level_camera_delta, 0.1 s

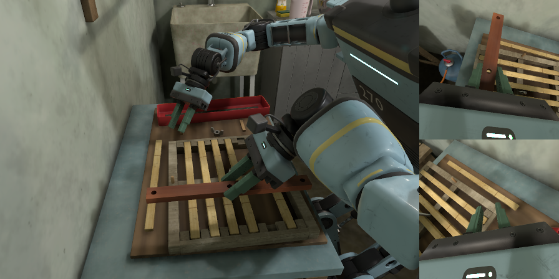R -99 444 709, -42 71 -56, -80 1 60, 28. L 35 394 408, -70 71 -8, -10 0 99, 30. Base. Camera 539, -1 57 82, 100 1 0

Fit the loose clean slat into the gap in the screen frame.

R489500460500482500500 L500500500500500500470 B500500500
